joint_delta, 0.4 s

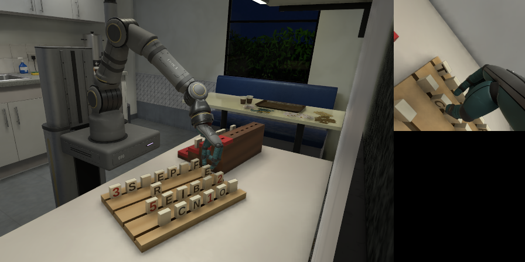R joints 9 21 16 110 -63 33 68, 530 -26 941, -7 -21 -97, 95 -31 0, 10, tips 12 24 104, 13 56 105, 5 37 62. Torso joints 551. Base. Camera 842 -627 1274, -48 81 -32, 85 52 4

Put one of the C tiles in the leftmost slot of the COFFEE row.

R517530493490465472524499t500500500i499499500m500500500 B500500500
